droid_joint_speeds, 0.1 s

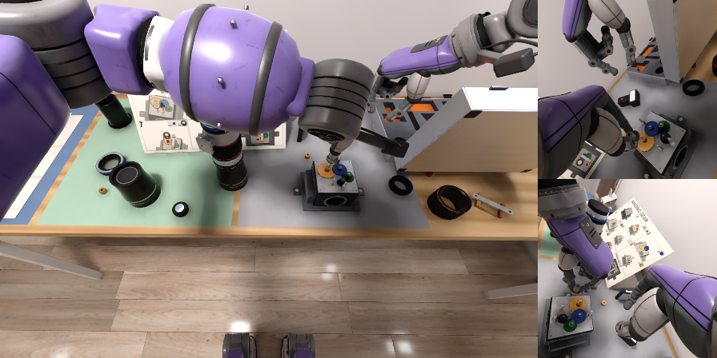R joints 106 68 -81 109 98 -58 -14, 484 -218 232, 0 0 -100, 62 79 0, 11, tips 15 28 124, 15 66 126, 6 44 74, -10 40 66. L joints 112 9 -100 109 49 -73 83, 429 -131 168, 0 0 -100, -90 44 0, 0, tips 16 -36 124, 16 -58 126, 7 -45 64, -10 -42 57. Torso joints 469. Base. Head 0 57. Camera 138 0 524, 54 0 -84, 0 -100 0

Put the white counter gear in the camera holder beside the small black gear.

[0.01, 0.00, 0.00, 0.00, 0.00, -0.01, 0.00, 0.88, 0.000, 0.000, 0.000, 0.000, 0.000, 0.000, 0.000, 0.000, 0.000, 0.000, 0.000, 0.000, -0.10, -0.23, -0.20, -0.06, -0.19, -0.07, 0.37, 1.00, 0.000, 0.000, 0.000, 0.000, 0.000, 0.000, 0.000, 0.000, 0.000, 0.000, 0.000, 0.000, -0.002, 0.000, 0.000, 0.00, 0.00, 0.00]
